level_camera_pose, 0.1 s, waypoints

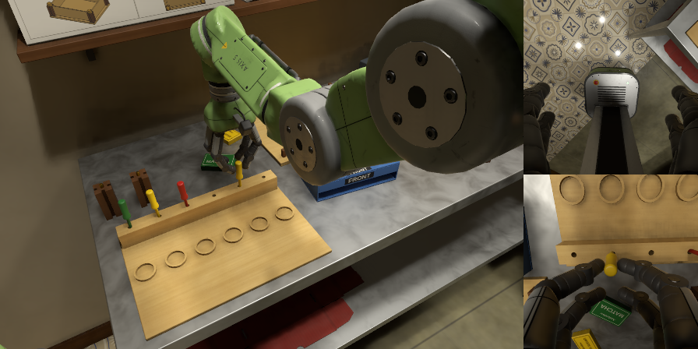R -81 454 601, 0 100 0, -89 0 -45, 12, tips 18 -13 147, 18 15 147, -18 15 146, -18 -14 147. L -199 335 69, 0 100 0, 39 0 92, 126, tips 18 74 147, 18 -74 147, -18 -74 147, -18 74 147. Base. Camera 554, -4 63 77, 100 6 0
R480613400500600500411500455012t500500500i500500500m500500500r500500500 L450584267500600500539500592126t500500500i500500500m500500500r500500500 B500500500

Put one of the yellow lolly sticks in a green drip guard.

R480613400500600500411500455000t500503500i500496500m500498500r500502500
